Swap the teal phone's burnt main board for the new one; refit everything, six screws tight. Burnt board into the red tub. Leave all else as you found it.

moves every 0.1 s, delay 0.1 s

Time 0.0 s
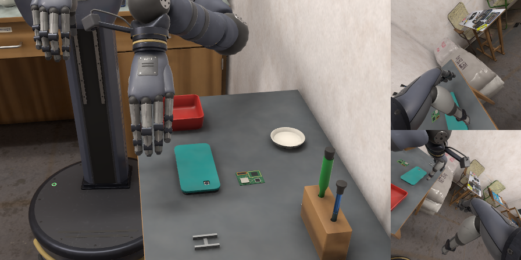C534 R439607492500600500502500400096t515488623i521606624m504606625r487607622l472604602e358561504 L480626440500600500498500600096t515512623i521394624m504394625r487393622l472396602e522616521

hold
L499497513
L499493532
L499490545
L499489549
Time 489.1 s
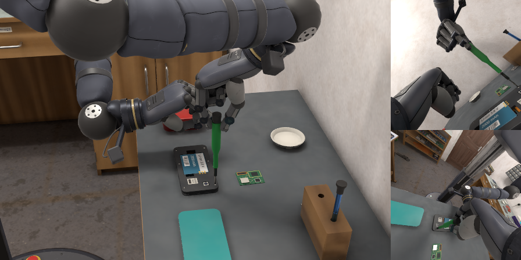C534 R512617431497600502401497511002t517535624i517559625m506545563r490543556l478542550e474553391 L512633458585549518449586507000t521456580i518452625m506457574r490460567l478461560e443594521

R500504499500473500500
R500503499500480500500e507490508
R500503500500489500500
hold
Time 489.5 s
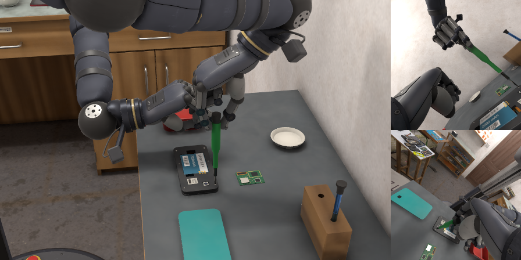C534 R511617431497600501402497482002t517535624i517559625m506545563r490543556l478542550e478548394 L512633458585549518449586507000t521456580i518452625m506457574r490460567l478461560e443594521

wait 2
R500502499
R500501499
R500499500
R501497500500502500500e503492498
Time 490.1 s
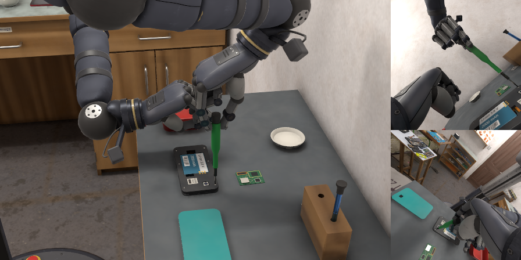C534 R511617430497600501402497481002t517535624i517559625m506545563r490543556l478542550e478547394 L512633458585549518449586507000t521456580i518452625m506457574r490460567l478461560e443594521

R501496499500511500500e502491494
R500497498501524500500e496497486
R499499499501539500500
R500500499500550500500
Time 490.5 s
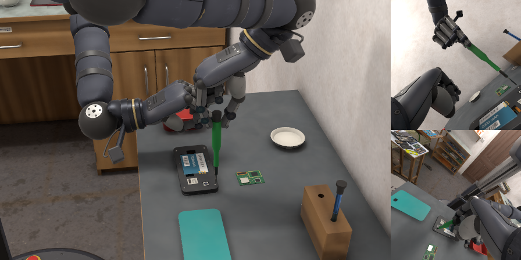C534 R512616430497600502400497499002t517535624i517559625m506545563r490543556l478542550e478545391 L512633458585549518449586507000t521456580i518452625m506457574r490460567l478461560e443594522

R500500499500555500500
R500500499500556499500
R500500499501556499500
R500499499501556499500e463503455
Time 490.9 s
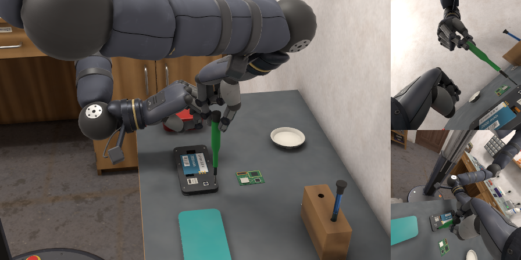C534 R512616430500600503428498569002t517535624i517559625m506545563r490543556l478542550e468550376 L512633458585549518449586507000t521456580i518452625m506457574r490460567l478461560e443594521

R500499499500557500500
R499500500500555500500
R499500500501549499500
R499500500501542499500e479491480
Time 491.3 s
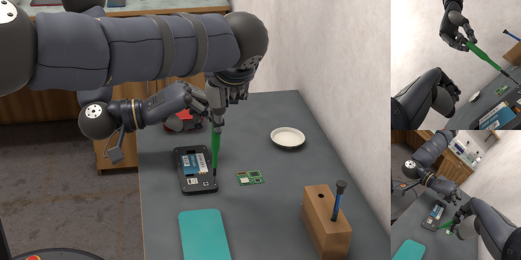C534 R512616429501600501502499600002t517535624i517559625m506545563r490543556l478542550e452550360 L512633458585549518449586507000t521456580i518452625m506457574r490460567l478461560e443594522

R499500501500538499500e483497487
R499499502500537499500e480513494
R499500502501537500500e476529501
R499500501500538500500e475540510
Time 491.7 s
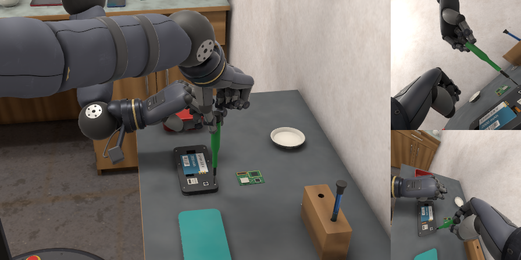C534 R512616429503600500563498578002t517535624i517559625m506545563r490543556l478542550e441554354 L512633458585549518449586507000t521456580i518452625m506457574r490460567l478461560e443594522

R500500500499545500500e476549521
R501500499499553499500
R501500499500557499500
R500499500500556499500
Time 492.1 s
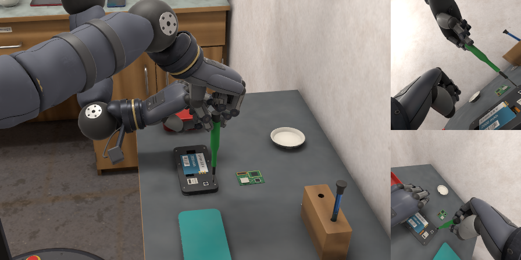C534 R511616429502600499595498530002t517535624i517559625m506545563r490543556l478542550e434569361 L512633458585549518449586507000t521456580i518452625m506457574r490460567l478461560e443594521

R500500501499546500500
R499500501499533501500
R499501501499518501500
hold
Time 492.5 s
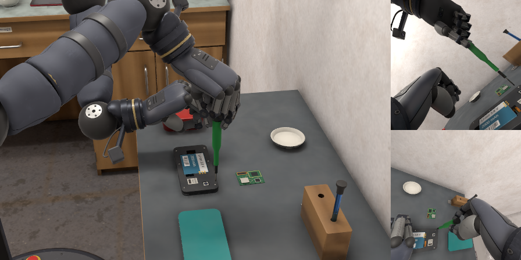C534 R512616429502600498593497464002t517535624i517559625m506545563r490543556l478542550e436582377 L512633458585549518449586507000t521456580i518452625m506457574r490460567l478461560e443594521

R500502500
hold
hold
hold
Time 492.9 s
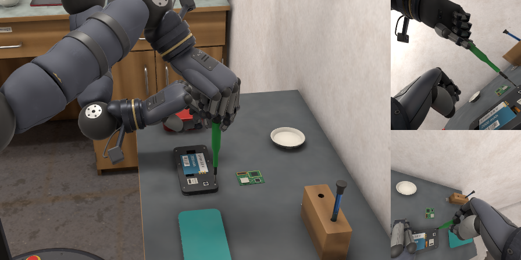C534 R512616429501600497591498459002t517535624i517559625m506545563r490543556l478542550e436583380 L512633458585549518449586507000t521456580i518452625m506457574r490460567l478461560e443594521

hold
hold
R500501499
R500502499
R500502499
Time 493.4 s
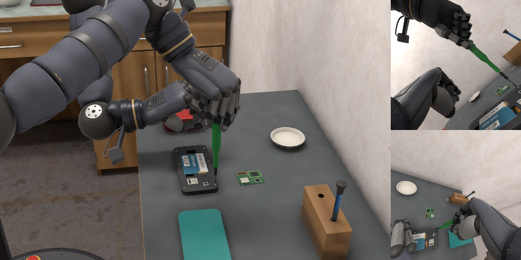C534 R512617429501600497591498460002t517535624i517559625m506545563r490543556l478542550e436583379 L512633458585549518449586507000t521456580i518452625m506457574r490460567l478461560e443594521

R500501500
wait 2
R500499500
R500498500
hold
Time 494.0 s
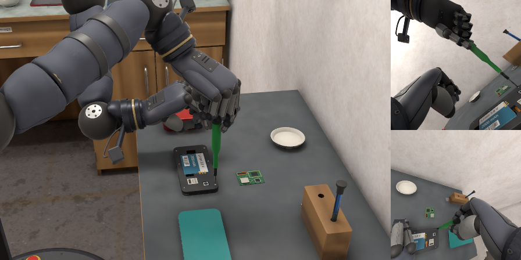C534 R512617429501600497591498460002t517535624i517559625m506545563r490543556l478542550e436583379 L512633458585549518449586507000t521456580i518452625m506457574r490460567l478461560e443594521

R500500500
R500501500
R500502500
hold
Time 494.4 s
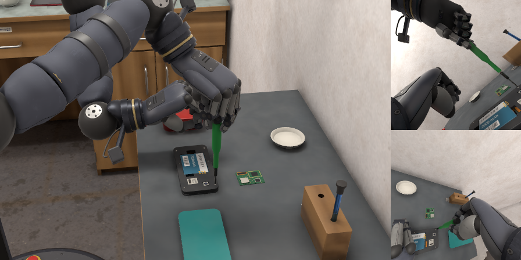C534 R512617429501600497591498460002t517535624i517559625m506545563r490543556l478542550e436583379 L512633458585549518449586507000t521456580i518452625m506457574r490460567l478461560e443594521

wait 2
R500502500
R500503500
R499503500
R499504500500499500500
R500504499500494500500
R500504499500486500500e498491483
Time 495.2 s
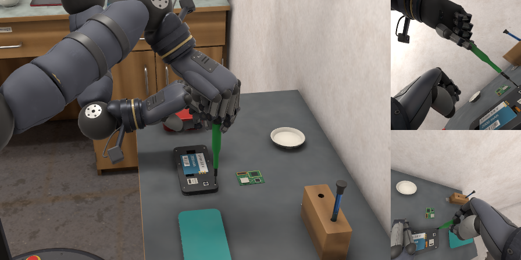C534 R512617429502600497592497461002t517535624i517559625m506545563r490543556l478542550e435582378 L512633458585549518449586507000t521456580i518452625m506457574r490460567l478461560e443594521

R500504499499476501500
R500504499500469501500
R500504499500467501500
R500504499500466500500
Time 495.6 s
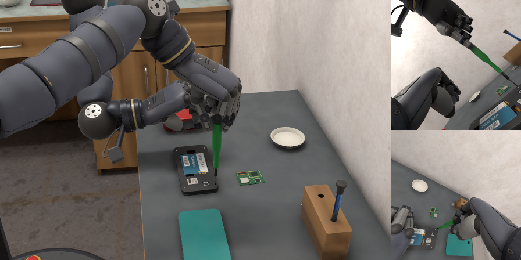C534 R512617429502600497599497490002t517535624i517559625m506545563r490543556l478542550e435577370 L512633458585549518449586507000t521456580i518452625m506457574r490460567l478461560e443594522

R500504500500466500500
R501504500500466501500
R500504500500466501500
R500504499501467501500
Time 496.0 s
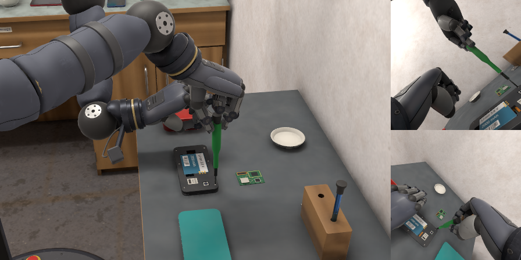C534 R512617429503600498590498544002t517535624i517559625m506545563r490543556l478542550e435565359 L512633458585549518449586507000t521456580i518452625m506457574r490460567l478461560e443594522

R501504499501473500500
R501504499501480500500
R500504499500489500500e506491497
Re503495499
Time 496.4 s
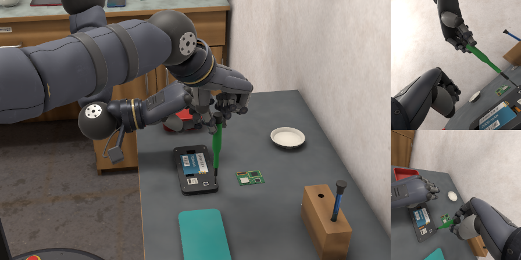C534 R512617429504600500570497571002t517535624i517559625m506545563r490543556l478542550e438560356 L512633458585549518449586507000t521456580i518452625m506457574r490460567l478461560e443594522

hold
hold
R500504500500493501500
R500504500500485501500
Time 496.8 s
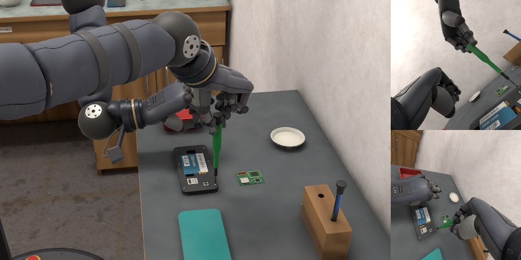C534 R512617429504600500568497574002t517535624i517559625m506545563r490543556l478542550e438559356 L512633458585549518449586507000t521456580i518452625m506457574r490460567l478461560e443594521

R500504500500476500500
R500504500500469500500
R500504500500466500500
R500504500500466501500
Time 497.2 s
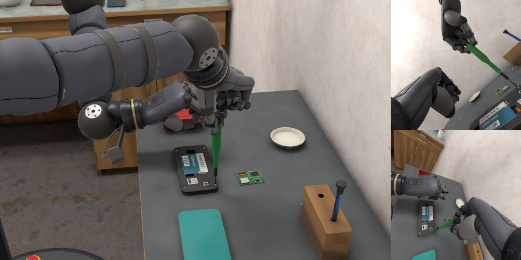C534 R512617430504600501541497591002t517535624i517559625m506545563r490543556l478542550e443556357 L512633458585549518449586507000t521456580i518452625m506457574r490460567l478461560e443594521

R500504501500466501500
R500504501500465500500
R499504500500465500500
R499504500499467500500
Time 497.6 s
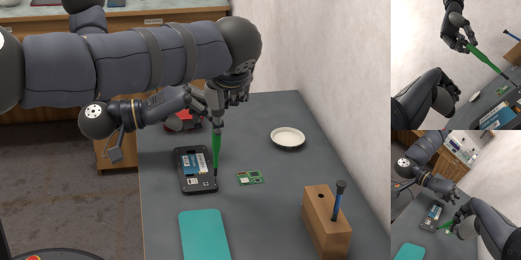C534 R512617430503600503486497599002t517535624i517559625m506545563r490543556l478542550e454557365 L512633458585549518449586507000t521456580i518452625m506457574r490460567l478461560e443594521

R500503500499473501500
R500503500500480501500
R500503500500489500500
hold
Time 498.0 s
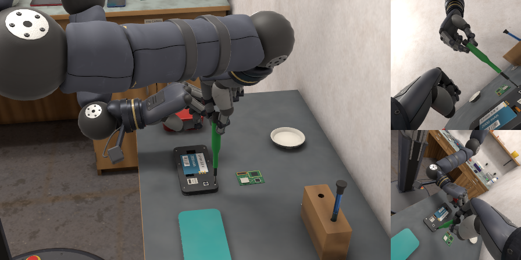C534 R512617430501600504453497588002t517535624i517559625m506545563r490543556l478542550e460557371 L512633458585549518449586507000t521456580i518452625m506457574r490460567l478461560e443594521

hold
R499504499500493500500
R500504500500485500500
R500504500499476500500
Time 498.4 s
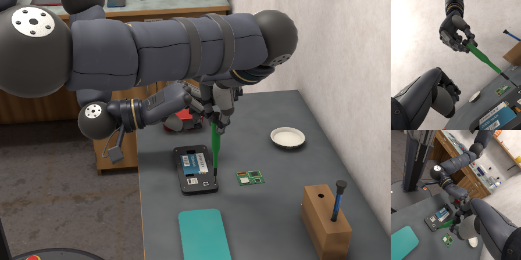C534 R512617430501600504448497586002t517535624i517559625m506545563r490543556l478542550e460557372 L512633458585549518449586507000t521456580i518452625m506457574r490460567l478461560e443594521

R500504500499469500500
R500504500499466501500e520493526
R500504500499466501500t501526489e519492526
R499503499500466500500e518494525
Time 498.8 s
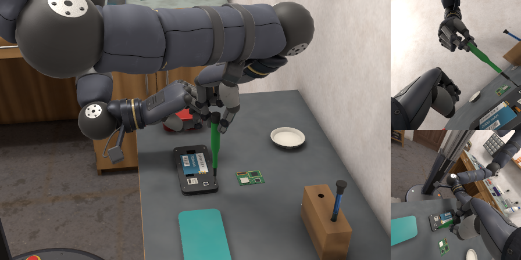C534 R512617430499600503415498553002t517535624i517559625m506545563r490543556l478542550e470554383 L512633458585549518449586507000t521456580i518452625m506457574r490460567l478461560e443594521

R499503500500465500500
R499503500500465500500
R500503500499467500500e512490518
R500503500499473500500e511487513
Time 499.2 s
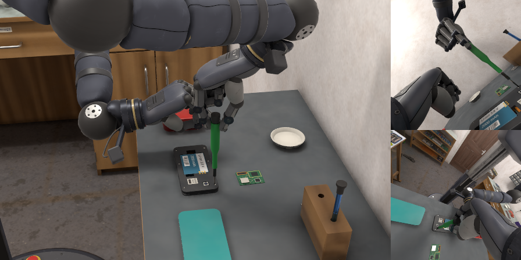C534 R511617430498600503401498511002t517535624i517559625m506545563r490543556l478542550e474552390 L512633458585549518449586507000t521456580i518452625m506457574r490460567l478461560e443594521

R500503499500480500500
R500503499500489500500
hold
hold
